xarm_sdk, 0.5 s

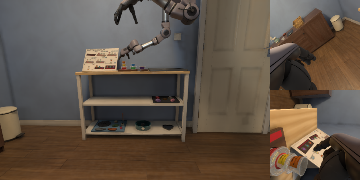R 438 -404 941, 12 -77 -63, 99 16 -1, 66, tips 15 -8 124, 26 103 125, 5 44 75, -11 40 66, -27 37 59. L 346 287 1141, 0 0 -100, -100 0 0, 96, tips 15 12 123, 26 -105 124, 5 -106 125, -16 -106 122, -40 -102 103. Base. Camera 279 1209 913, 3 -98 -20, -100 -2 -2
right.set_servo_cartesian([437.5, -404.3, 940.5, -179.3, 51.0, 99.6])
right.set_gripper_position(588)
right.move_thumb(15.0, -8.0, 123.9)
right.move_index(25.7, 103.2, 125.2)
right.move_middle(5.0, 43.5, 74.6)
right.move_ring(-11.3, 40.1, 65.8)
right.move_little(-27.0, 37.4, 59.2)
left.set_servo_cartesian([346.5, 287.0, 1141.0, 180.0, 0.0, -89.9])
left.set_gripper_position(850)
left.move_thumb(15.0, 12.0, 123.1)
left.move_index(25.9, -105.4, 124.4)
left.move_middle(5.0, -106.2, 125.3)
left.move_ring(-16.1, -106.3, 121.7)
left.move_little(-39.7, -102.0, 103.2)
base.move(0.0, 0.0, 0.0)

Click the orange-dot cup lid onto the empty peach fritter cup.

right.set_servo_cartesian([347.9, -393.3, 946.1, -179.6, 40.6, 88.1])
right.set_gripper_position(337)
right.move_thumb(15.0, 11.0, 113.9)
right.move_index(23.7, 82.8, 116.7)
right.move_middle(5.0, 43.6, 74.6)
right.move_ring(-11.4, 40.1, 65.9)
right.move_little(-27.1, 37.7, 58.8)
left.set_servo_cartesian([346.4, 287.0, 1141.0, 180.0, 0.0, -90.0])
base.move(0.0, -0.1, 0.0)
